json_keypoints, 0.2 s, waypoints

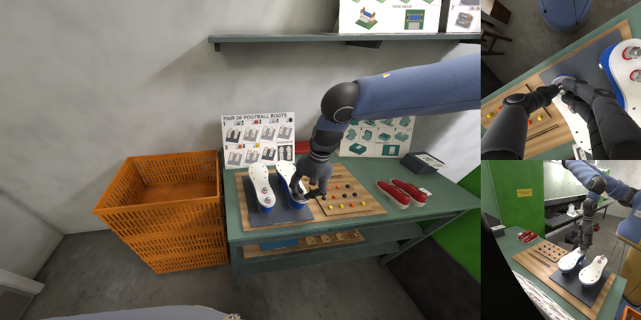R 586 -54 148, 0 0 -100, 8 100 0, 3, tips 0 -15 177, 15 10 178, -15 12 178. Base. Camera 135 27 638, 72 29 -64, 37 -93 0
{"arm": {"points": [586.5, -53.2, 268.2, 585.2, -65.1, 148.3, 587.1, -42.0, 148.2], "thumb": [0.0, -14.7, 176.7], "index": [15.2, 10.2, 177.6], "middle": [-15.2, 11.9, 178.0]}, "base": [0.0, 0.0, 0.000]}

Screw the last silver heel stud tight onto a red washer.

{"arm": {"points": [586.3, -53.3, 267.0, 578.7, -59.8, 147.0, 593.3, -46.1, 147.1], "thumb": [0.0, -1.4, 170.8], "index": [15.2, 2.4, 173.7], "middle": [-15.2, 0.0, 173.1]}, "base": [0.4, -0.5, 0.001]}
